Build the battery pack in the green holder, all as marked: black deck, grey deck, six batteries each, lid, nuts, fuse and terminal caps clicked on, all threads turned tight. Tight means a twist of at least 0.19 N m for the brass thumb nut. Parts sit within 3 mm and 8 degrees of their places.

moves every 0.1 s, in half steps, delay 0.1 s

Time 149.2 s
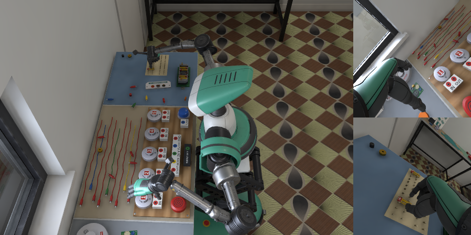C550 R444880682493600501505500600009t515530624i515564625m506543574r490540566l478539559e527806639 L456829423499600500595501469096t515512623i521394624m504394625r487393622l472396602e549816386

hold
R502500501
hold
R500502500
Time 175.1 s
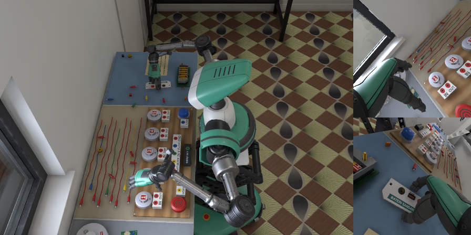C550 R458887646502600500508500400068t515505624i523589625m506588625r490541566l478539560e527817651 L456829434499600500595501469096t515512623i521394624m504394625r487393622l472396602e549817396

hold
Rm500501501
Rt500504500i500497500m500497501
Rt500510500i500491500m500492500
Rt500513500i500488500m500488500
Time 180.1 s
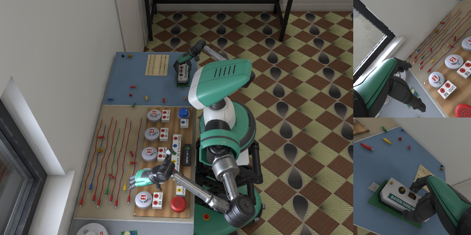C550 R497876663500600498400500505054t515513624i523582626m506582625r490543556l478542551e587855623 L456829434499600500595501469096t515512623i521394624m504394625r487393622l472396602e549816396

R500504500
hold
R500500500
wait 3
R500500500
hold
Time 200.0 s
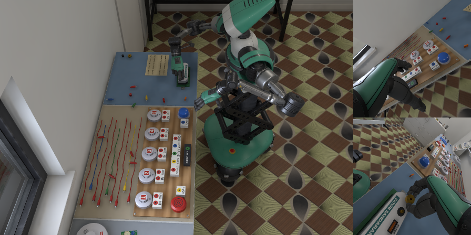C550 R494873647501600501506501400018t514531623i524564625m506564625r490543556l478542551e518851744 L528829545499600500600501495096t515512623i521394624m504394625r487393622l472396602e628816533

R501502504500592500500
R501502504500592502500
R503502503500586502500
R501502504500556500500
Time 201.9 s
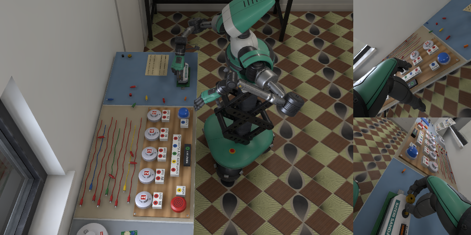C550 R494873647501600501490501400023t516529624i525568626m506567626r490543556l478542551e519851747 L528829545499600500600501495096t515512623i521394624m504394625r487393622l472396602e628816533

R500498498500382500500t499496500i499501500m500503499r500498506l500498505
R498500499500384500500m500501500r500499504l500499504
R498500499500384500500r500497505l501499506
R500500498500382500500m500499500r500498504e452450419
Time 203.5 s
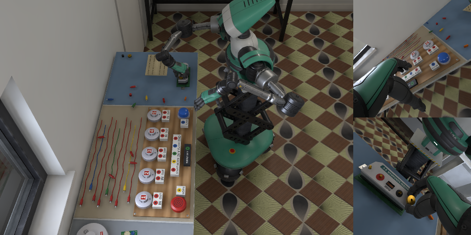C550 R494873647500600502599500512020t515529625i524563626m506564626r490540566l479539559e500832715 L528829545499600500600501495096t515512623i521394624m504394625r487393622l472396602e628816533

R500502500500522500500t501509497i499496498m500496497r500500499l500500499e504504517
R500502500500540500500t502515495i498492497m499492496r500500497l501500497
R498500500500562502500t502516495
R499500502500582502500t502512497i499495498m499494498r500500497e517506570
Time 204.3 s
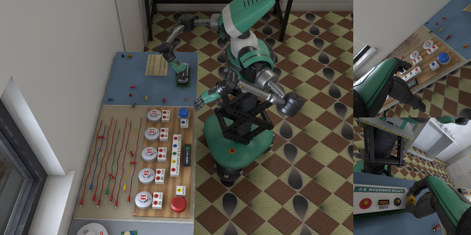C550 R494874648500600502579502439018t515530624i524561625m506565626r491540561l479539555e505834734 L528829545499600500600501495096t515512623i521394624m504394625r487393622l472396602e628816533

R499500502498592500500t502515495l500501498
R500500502499592502500r499501498l500501498
R499500502500592502500
R499500502500594500500
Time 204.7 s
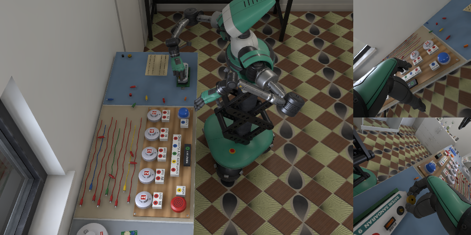C550 R494874647501600502524502403017t515531624i524562625m507565625r490540558l479540553e512832748 L528829545499600500600501495096t515512623i521394624m504394625r487393622l472396602e628816533

R500500502498594500500r500501499l500501499
R500500502499592502500
R500500502500592502500e491496490
R499500502500588502500r500501499
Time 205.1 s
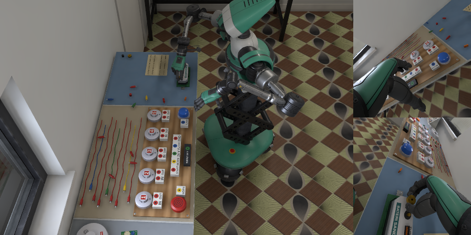C550 R495874647501600501459501409018t515531624i524562625m507565625r490542557l478541552e516830753 L528829545499600500600501495096t515512623i521394624m504394625r487393622l472396602e628816533

R499500502500558502500
R499500502
hold
hold
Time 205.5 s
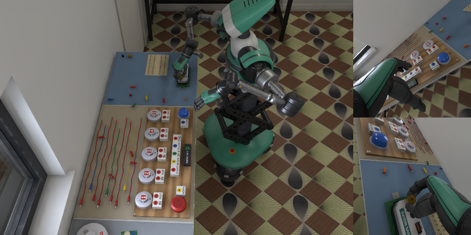C550 R495874647501600499425500433018t516531624i524562625m507565625r490542556l478542551e513831749 L528829545499600500600501495096t515512623i521394624m504394625r487393622l472396602e628816533

R500500502500500500500
hold
hold
hold
R499500502502498501500t500512497i499493498m499491497
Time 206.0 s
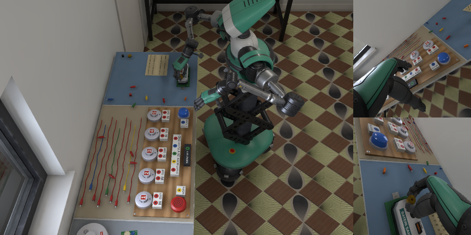C550 R495874647501600499425500434018t516531624i524562625m507565625r490542556l478542551e513831749 L528829545499600500600501495096t515512623i521394624m504394625r487393622l472396602e628816533

R499500504502490501500t500505499i500497499m500496499
R499500504502456500500t500499500i500501500m500501500
R499500504502420500500e517480529
R499498502500402500500t500499500i499501500m500502500
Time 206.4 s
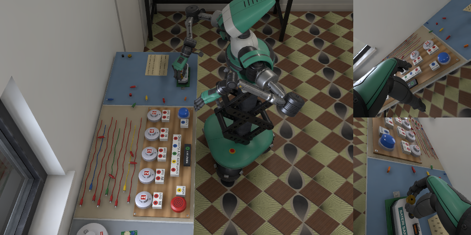C550 R495874647501600501440501420020t516529624i524564626m506565626r490542556l478542551e514830751 L528829545499600500600501495096t515512623i521394624m504394625r487393622l472396602e628816533

R499498502498400500500t500498500i500501500m500503500
R500498502498396500500t500496500i500503500m500504500
R500498500500392500500
R498500500500388498500i500502499
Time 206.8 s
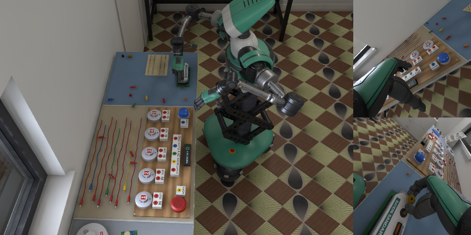C550 R495874648500600501509501400026t516527624i524567626m506569626r490542556l478542551e515829752 L528829545499600500600501495096t515512623i521394624m504394625r487393622l472396602e628816533

R498500499500386498500i500502500r500498503l500499503e457510424
R500500498500384498500t499499500r500498506
R500498498500384500500r500500505l501497504e456494402
R500500500500382502500m500499500r500500503l501499504e461486400
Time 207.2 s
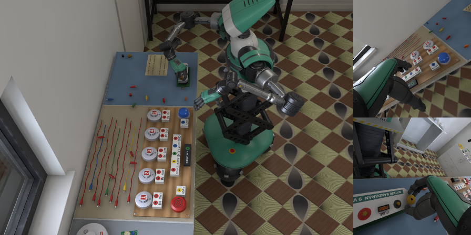C550 R494874648501600501579500439030t516525624i524569626m506570626r490540560l478541554e506831737 L528829545499600499600501495096t515512623i521394624m504394625r487393622l472396602e628816533

R500500500502382501500r500500502l501499504
R500498498502400501500r500500502l500500504e479476414
R500500498502444501500r500500502l500500502
Rr500500502l500500501
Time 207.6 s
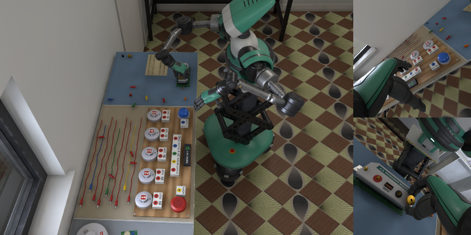C550 R494873647500600501600500509030t515525624i524569626m506569626r490541563l479539559e500829718 L528829545499600500600501495096t515512623i521394624m504394625r487393622l472396602e628816533

Rr500500502
hold
Rr500500501
Ri500497500m500498500
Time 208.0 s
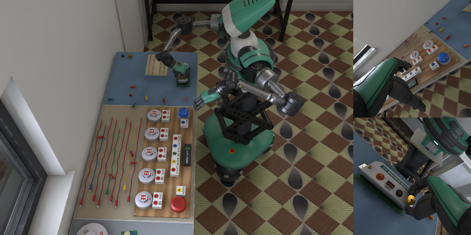C550 R494874647500600502599500512030t515525624i524569626m506569626r490541565l479539559e500827716 L528829545499600499600501495096t515512623i521394624m504394625r487393622l472396602e628816533

Rt500506501i500491500m500492500
R500500502500502500500t500511501i500488500m500488500
R500500502500504500500t500511500i499493499m500494499
R500500502500506500500t500502499i499498499m500498499
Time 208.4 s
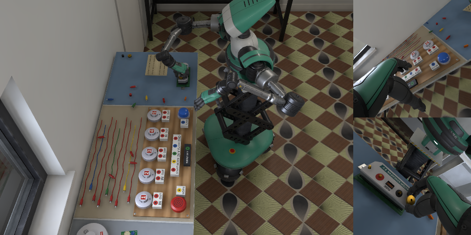C550 R494873647499600502599500511019t515528626i525562626m506563627r490541566l479539559e500827716 L528829545499600500600501495096t515512623i521394624m504394625r487393622l472396602e628816533

R498500500500518500500t501509496i499496498m500495497r500500499l500500499
R500500500500534500500t502516494i499492497m499492496r500500497l501500497
R500500502500558500500t502518494i498491497m499491496e510502549
R501498504500578500500t503518495i498491497m499490496r500500497
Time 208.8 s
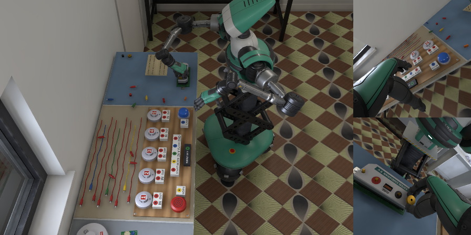C550 R494874647499600502600501493018t514529624i524561625m506563625r490541564l479539557e500828719 L528829545499600500600501495096t515512623i521394624m504394625r487393622l472396602e628816533

R499498504500590500500t503516496i498492498m500491497r500500497l501500498
R499498502500592500500t504517495i499491497l500500498e528498582
R500498502500592502500m500490496r500500497l500500498
R501498504499594502500r500500497l500500498
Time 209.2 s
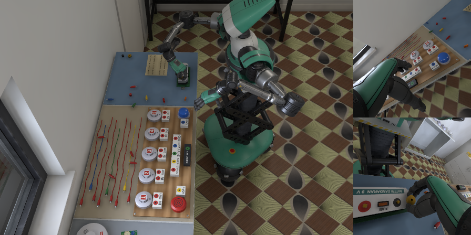C550 R494874647500600503576501435018t514530624i524561626m506564626r490540561l479539555e504829733 L528829545499600500600501495096t515512623i521394624m504394625r487393622l472396602e628816533

R499498504499594502500i498491497l500501498
R499498504498594500500e538482565
R501500504498592500500r499501498l500501498
R501500504499592502500
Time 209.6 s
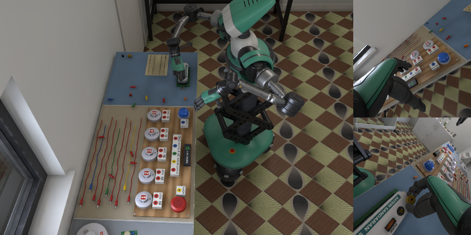C550 R494874647501600502519502402017t514531624i525562626m506564626r490540558l479540553e511826748 L528829545499600500600501495096t515512623i521394624m504394625r487393622l472396602e628816533

R500500502500592502500
R500500502500594500500i498490497m500489495r500501499l500501499
R500500502498594500500
R500500502499592502500e482498476
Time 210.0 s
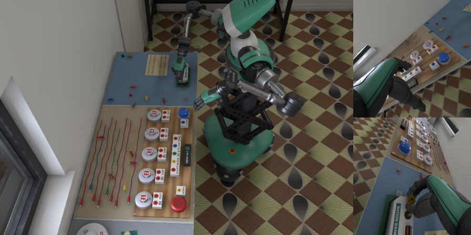C550 R495874647502600501454501411017t515531624i525562626m506564626r490542556l478541551e515824753 L528829545499600500600501495096t515512623i521394624m504394625r487393622l472396602e628816533

R500498500500564502500
R500498500500528502500
Rt502514496m499490496r500501499
Rt502511497i498493498m499492497
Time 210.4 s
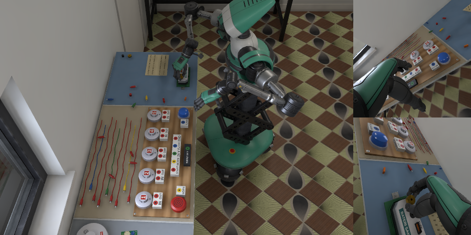C550 R494874647500600500425500434017t515530624i525562626m507564625r490542556l478541551e512824750 L528829545499600500600501495096t515512623i521394624m504394625r487393622l472396602e628816533

Rt502509498m499493498r500501500
R500498502502498500500t501504499i499497499m500497499
R500500502502494500500t500500499i501500500m501500500r500499500
R501500504500466500500t500499500i500501500m501501500r500499500
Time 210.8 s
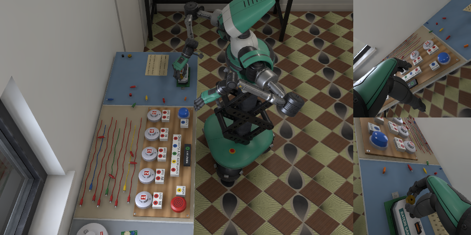C550 R494874647501600500426501433019t515529624i524562626m506564626r490543556l478541551e512824749 L528829545499600500600501495096t515512623i521394624m504394625r487393622l472396602e628816533

R503500503500430500500t500499500i500502500m500502500e521484528
R503498503500410500500t500498500i500502499m500502499
R500498502500406498500t500496500i500504499m500504499r500500501l500500501
R498498500498406499500i499506499m500504499r500500503l500500503
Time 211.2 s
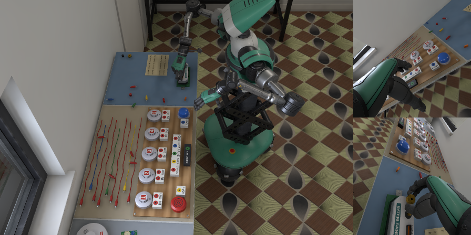C550 R495874647501600501466502406024t515527624i525566626m507567626r490542556l478541551e515822753 L528829545499600500600501495096t515512623i521394624m504394625r487393622l472396602e628816533

R500498500498402499500m500504500r500499504l500499503
R500498500498396500500i499502500m500501500r500499507l501498506
R500500500500390500500i500499500m500499500l500499503
R500500500500386498500r500499504l500500503e454512419
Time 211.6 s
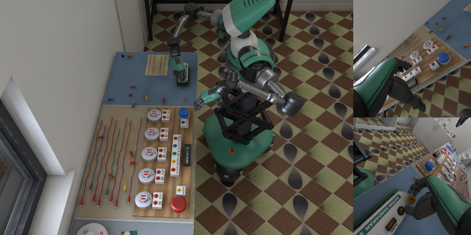C550 R495874648501600501537501407031t516525624i524571625m507571625r490541562l478540556e512824748 L528829545499600499600501495096t515512623i521394624m504394625r487393622l472396602e628816533

R500500498500384498500r500500502l500500502
R500500498500384500500r500500502e457496399
R500500498502384501500e465486397
R498500500502384501500l501500501
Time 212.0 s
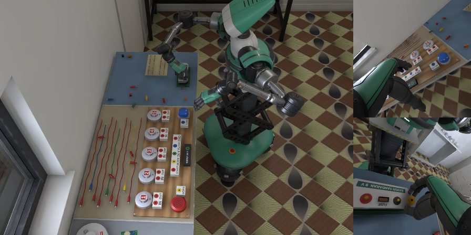C550 R494874648501600501594499465030t516524624i524570625m507570625r490540565l478540558e503826731 L528829545499600499600501495096t515512623i521394624m504394625r487393622l472396602e628816533

R498498500502416501500
R500500500502462501500
Rl500499501
hold
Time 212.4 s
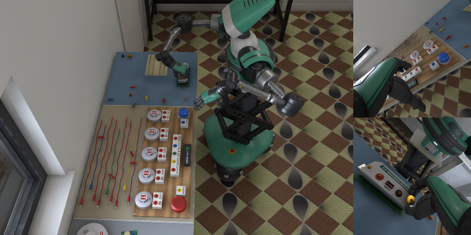C550 R494874647500600502599500512030t516524624i524570625m507570625r490540566l479540559e499825716 L528829545499600500600501495096t515512623i521394624m504394625r487393622l472396602e628816533

hold
hold
Rt499503500i499497500m500496500
R500498500500502500500t499509500i499492500m500491500
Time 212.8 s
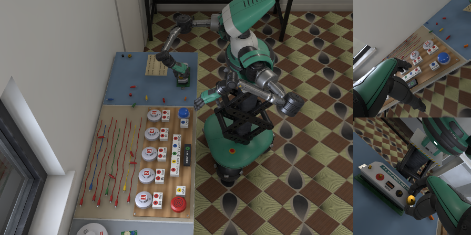C550 R494874648500600502599500512030t515525624i524570625m507570625r490540566l479539560e499825716 L528829545499600500600501495096t515512623i521394624m504394625r487393622l472396602e628816533

Rt500511500i500489500m500488500
R500500500500506500500t500503500i500497500m499500500e501492506
R500500500500522502500t501505498i500502500m499499498r500500499l500501499
R500500502500540502500t502512495i499500498m499496496r500500497l501500497
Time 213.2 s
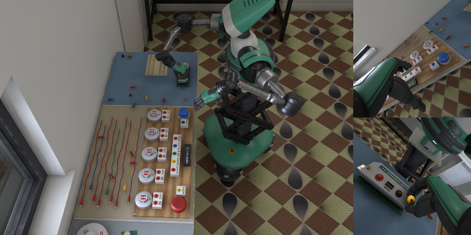C550 R494873648500600502600500508021t515528625i524563625m506565626r490540566l479539560e499824716 L528829545499600500600501495096t515512623i521394624m504394625r487393622l472396602e628816533

R500500502498564500500t502510497i499499499m500495498
R500500502498582500500i499498499r500500497l501500497e517502572
R501498504500590500500t501510497i499497499m500495498r500500497l501500497
R501498504500592500500t501512497i499496499m500493498
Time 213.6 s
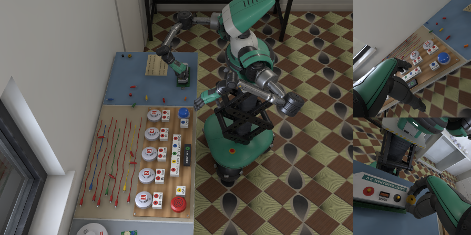C550 R494874648500600503592501460020t515530624i523564625m506565625r490540562l479539556e502825727 L528829545499600500600501495096t515512623i521394624m504394625r487393622l472396602e628816533

R500498502499592502500t501512496i499495499m500493497r500500497l500500498
R500498502499594502500t502514496i500494499m500490497r499500497l500500498e537486575
R500498502498594500500
R500498502498594500500r500501498l500501498
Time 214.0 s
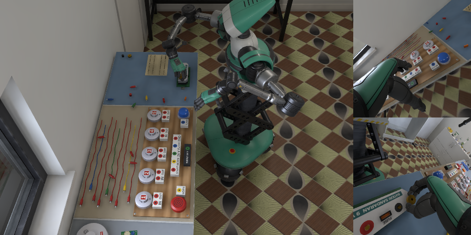C550 R494874648500600503547502412018t515531623i524564625m506566625r490540559l479539553e508824742 L528829545499600500600501495096t515512623i521394624m504394625r487393622l472396602e628816533

R500500502499592502500t501513496i499494498r500501498
R500500502499592502500
R500500500498592500500e515478519
R502500500500592500500m499489496r500501499l500501499
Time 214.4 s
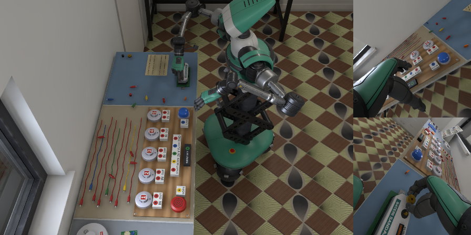C550 R495874647501600501483502401018t515532623i524564625m506566625r490541557l479540552e514821752 L528829545499600500600501495096t515512623i521394624m504394625r487393622l472396602e628816533

R500500500500594502500
R500500500500588502500
R498498500499556502500r499502499l500501500
R498498500499522502500
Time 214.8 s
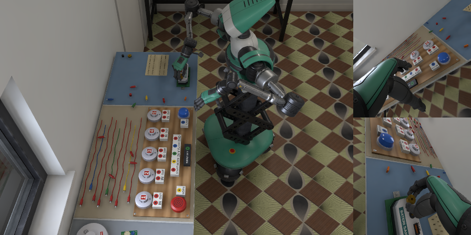C550 R495874647501600500428501430018t515531623i524564625m506565625r490542556l478541551e513819751 L528829545499600500600501495096t515512623i521394624m504394625r487393622l472396602e628816533

Rt501510498i499495499m500491497
Rt500508498i499496499m500492497
Rt500507498i499497499m500494498
R500500502502498500500t500503499i500499499m500498499
R500500502502490500500t500500499i500501500m500501500
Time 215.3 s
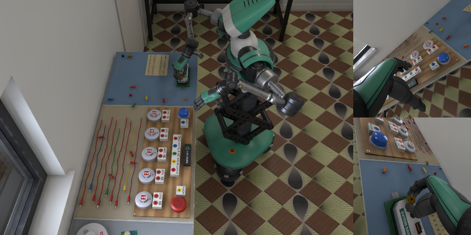C550 R495874647500600500425500433019t516530624i524564625m506565625r490543556l478542551e512819749 L528829545499600500600501495096t515512623i521394624m504394625r487393622l472396602e628816533

R500500502502460500500t500499500i500501500m500501500e512488518
R500500502500428498500t500499500i500502500m500502500
R499498502500412498500t500498500i500502500m500502500
R499498502498410499500t500498500i500502500m500503500e506498507
